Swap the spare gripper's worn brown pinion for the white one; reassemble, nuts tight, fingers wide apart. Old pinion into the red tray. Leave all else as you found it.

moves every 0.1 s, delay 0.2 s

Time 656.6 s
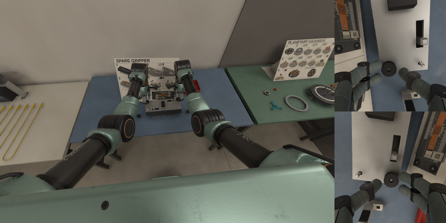C557 R520659382500600500461500592026t500478646i512521647m488521646e539602304 L468659376500600500506500400026t500522645i512479646m488479646e458598296

R500499500500443500500 L501498499500444500500
R500498500500443500500 L500498499500444500500
R500498499500442501500 L500499500500442500500
R500500499500443501500 L500500500500443500500
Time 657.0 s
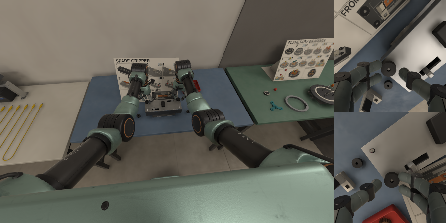C557 R520659382500600500405500531026t500478646i512521647m488521646e539601304 L468659376500600500579500439026t500522645i512479646m488479646e459598296

R500501499501444500500 L500501499500443500500
R499502499501444500500 L500503499500444501500
R499504499500443500500 L499504499500443501500
R499503500500444500500 L499503499500444500500
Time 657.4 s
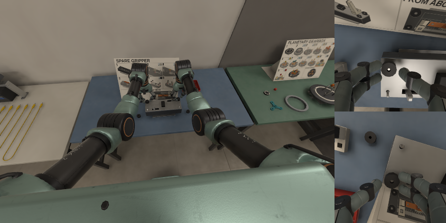C557 R520659382500600500414500449026t500478646i512521647m488521646e539601304 L468659376501600500598499520026t500522645i512479646m488479646e458597297

R499502499501442500500 L499502499500442500500
R499501498501453500500 L499500499500453500500
R500500498500475500500 L499499498500475500500
hold
